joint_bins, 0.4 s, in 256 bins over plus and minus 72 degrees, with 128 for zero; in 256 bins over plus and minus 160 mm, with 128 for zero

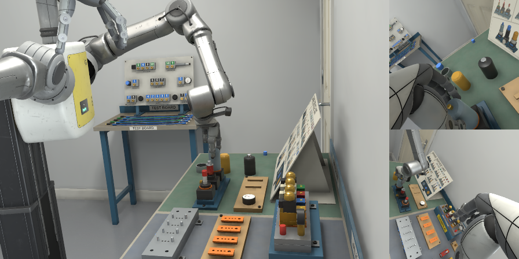R joints 156 134 -97 120 -65 107 -172, 264 -422 522, 0 0 -100, 94 34 0, 104, tips 9 -10 133, 25 112 135, 7 113 135, -11 113 131. L joints 112 18 -126 92 -76 74 -19, 524 59 122, 0 0 -100, -20 -98 1, 32, tips 15 -27 134, 26 -74 135, 6 -75 135, -11 -47 60. Torso joints 810. Base. Camera 464 -1282 535, 0 97 -24, 100 -2 -8

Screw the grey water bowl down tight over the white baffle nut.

128 128 128 128 128 128 128 255 128 128 128 128 128 128 128 128 128 128 128 128 137 133 124 158 72 101 105 42 128 128 128 128 128 128 128 128 128 128 128 128 128 128 128 128
